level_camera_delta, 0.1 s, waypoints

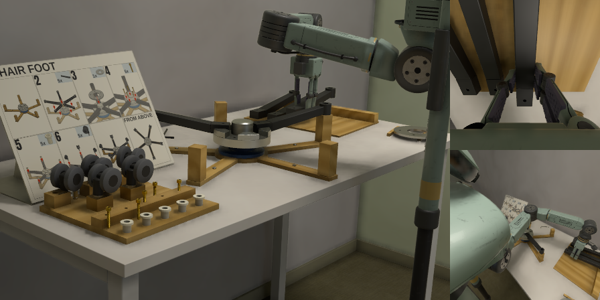R 256 452 2211, 0 100 0, 79 0 -61, 32. Base. Camera 513, 1 26 96, 100 -3 0

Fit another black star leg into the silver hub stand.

R491478486500500500468 B500500500
